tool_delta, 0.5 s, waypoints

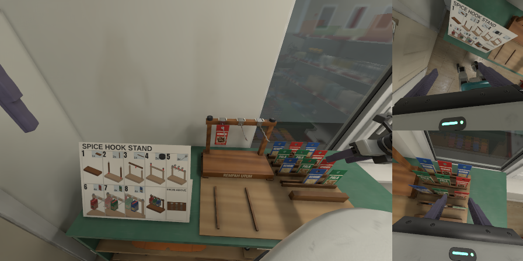R 591 435 396, 2 88 48, 100 0 -5, 67. L -303 107 135, 0 100 0, 87 0 50, 128. Base. Head -30 36. Camera 1386, 0 59 81, 100 0 0

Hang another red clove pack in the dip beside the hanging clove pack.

R497514522499500500500 L500500500 B500500500 E501500
